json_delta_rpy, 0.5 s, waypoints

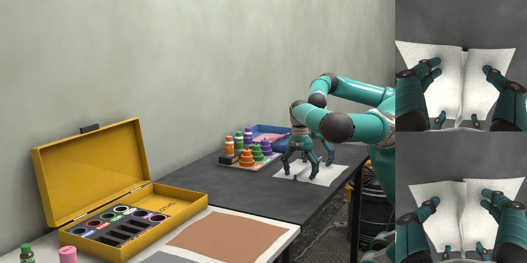R 333 153 17, -3 0 -100, -100 0 3, 78, tips 0 -49 145, 12 46 147, -12 45 146. L 333 326 18, -3 1 -100, 100 0 -3, 78, tips 0 50 145, 12 -45 147, -12 -45 147. Base. Camera -273 1893 597, 54 -81 -24, -83 -55 -3

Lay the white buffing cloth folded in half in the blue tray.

{"right": {"position": {"x": 2.2, "y": -0.2, "z": -0.6}, "rotation": {"roll": 0.1, "pitch": -3.8, "yaw": 0.0}, "grip": 0.52, "thumb": {"thumb_x": 0.0, "thumb_y": 10.0, "thumb_z": 0.0}, "index": {"index_x": 0.0, "index_y": -6.1, "index_z": -0.2}, "middle": {"middle_x": 0.0, "middle_y": -7.8, "middle_z": 0.0}}, "left": {"position": {"x": 2.0, "y": 0.5, "z": -0.7}, "rotation": {"roll": 0.0, "pitch": -3.7, "yaw": 0.0}, "grip": 0.52, "thumb": {"thumb_x": 0.0, "thumb_y": -10.7, "thumb_z": 0.0}, "index": {"index_x": 0.0, "index_y": 7.4, "index_z": -0.1}, "middle": {"middle_x": 0.0, "middle_y": 7.3, "middle_z": -0.1}}, "base": {"forward": 0.0, "left": -0.1, "turn_left": 0.0}}
